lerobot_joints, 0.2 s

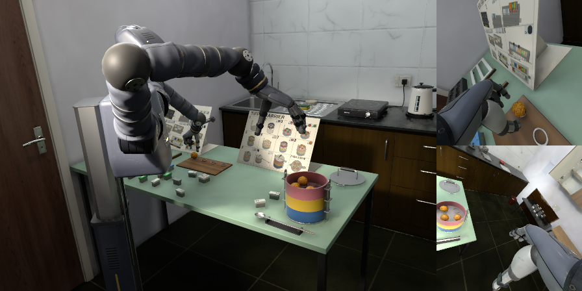R joints -6 130 26 121 105 -56 50, 462 -269 464, 0 0 -100, 100 0 0, 96, tips 15 -12 123, 21 106 124, 4 106 125, -13 107 122, -28 104 102. L joints 53 99 -99 86 61 -63 131, 200 737 74, 0 0 -100, 56 -83 0, 34, tips 15 -13 125, 15 -81 126, 7 -43 74, -10 -40 66, -22 -39 59. Torso joints 770. Base. Camera 246 -1203 764, 5 94 -33, 100 -7 -7
{"right_j1.pos": -6.1, "right_j2.pos": 130.2, "right_j3.pos": 25.7, "right_j4.pos": 121.1, "right_j5.pos": 104.8, "right_j6.pos": -55.6, "right_j7.pos": 50.1, "right_grip.pos": 100, "right_thumb_x.pos": 15.0, "right_thumb_y.pos": -12.0, "right_thumb_z.pos": 123.1, "right_index_x.pos": 21.1, "right_index_y.pos": 105.7, "right_index_z.pos": 124.2, "right_middle_x.pos": 4.0, "right_middle_y.pos": 106.3, "right_middle_z.pos": 125.3, "right_ring_x.pos": -12.5, "right_ring_y.pos": 106.7, "right_ring_z.pos": 121.6, "right_little_x.pos": -28.1, "right_little_y.pos": 104.4, "right_little_z.pos": 102.2, "left_j1.pos": 52.7, "left_j2.pos": 99.1, "left_j3.pos": -99.4, "left_j4.pos": 86.3, "left_j5.pos": 61.1, "left_j6.pos": -62.9, "left_j7.pos": 130.7, "left_grip.pos": 36, "left_thumb_x.pos": 15.0, "left_thumb_y.pos": -12.6, "left_thumb_z.pos": 124.8, "left_index_x.pos": 14.7, "left_index_y.pos": -80.9, "left_index_z.pos": 125.9, "left_middle_x.pos": 6.6, "left_middle_y.pos": -43.3, "left_middle_z.pos": 73.7, "left_ring_x.pos": -9.6, "left_ring_y.pos": -40.3, "left_ring_z.pos": 66.1, "left_little_x.pos": -21.6, "left_little_y.pos": -39.2, "left_little_z.pos": 59.5, "t1.pos": 769.8, "forward.pos": 0.0, "left.pos": 0.0, "turn_left.pos": 0.0}

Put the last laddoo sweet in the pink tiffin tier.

{"right_j1.pos": -6.0, "right_j2.pos": 130.1, "right_j3.pos": 25.6, "right_j4.pos": 121.1, "right_j5.pos": 104.7, "right_j6.pos": -55.7, "right_j7.pos": 50.1, "right_grip.pos": 100, "right_thumb_x.pos": 14.9, "right_thumb_y.pos": -12.0, "right_thumb_z.pos": 123.1, "right_index_x.pos": 21.1, "right_index_y.pos": 105.6, "right_index_z.pos": 124.2, "right_middle_x.pos": 3.9, "right_middle_y.pos": 106.3, "right_middle_z.pos": 125.3, "right_ring_x.pos": -12.6, "right_ring_y.pos": 106.7, "right_ring_z.pos": 121.6, "right_little_x.pos": -28.2, "right_little_y.pos": 104.3, "right_little_z.pos": 102.2, "left_j1.pos": 52.4, "left_j2.pos": 98.9, "left_j3.pos": -99.7, "left_j4.pos": 84.9, "left_j5.pos": 61.9, "left_j6.pos": -62.4, "left_j7.pos": 130.7, "left_grip.pos": 36, "left_thumb_x.pos": 15.1, "left_thumb_y.pos": -12.4, "left_thumb_z.pos": 124.8, "left_index_x.pos": 14.7, "left_index_y.pos": -81.1, "left_index_z.pos": 125.9, "left_middle_x.pos": 6.6, "left_middle_y.pos": -43.3, "left_middle_z.pos": 73.8, "left_ring_x.pos": -9.7, "left_ring_y.pos": -40.3, "left_ring_z.pos": 66.2, "left_little_x.pos": -21.4, "left_little_y.pos": -39.3, "left_little_z.pos": 59.5, "t1.pos": 769.8, "forward.pos": 0.0, "left.pos": 0.0, "turn_left.pos": 0.0}
